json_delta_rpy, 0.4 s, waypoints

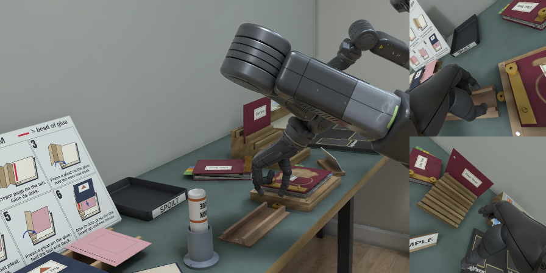R 457 -323 187, 0 0 -100, 100 0 0, 96, tips 15 -12 123, 21 106 124, 4 106 125, -13 107 122, -28 104 102. L 414 131 59, 0 0 -100, -95 -31 0, 19, tips 15 -23 124, 15 -71 125, 6 -43 74, -10 -40 66, -21 -39 59. Base. Camera -94 1082 495, 57 -78 -26, -82 -57 -6

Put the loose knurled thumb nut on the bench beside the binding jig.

{"left": {"position": {"x": 1.3, "y": -31.3, "z": -11.9}, "rotation": {"roll": 0.1, "pitch": -0.5, "yaw": -17.9}, "thumb": {"thumb_x": 0.2, "thumb_y": -0.7, "thumb_z": 0.0}, "index": {"index_x": -0.4, "index_y": 0.5, "index_z": -0.1}, "middle": {"middle_x": -0.1, "middle_y": 0.0, "middle_z": -0.3}, "ring": {"ring_x": 0.0, "ring_y": -0.1, "ring_z": -0.2}, "little": {"little_x": 0.3, "little_y": -0.1, "little_z": -0.7}}}
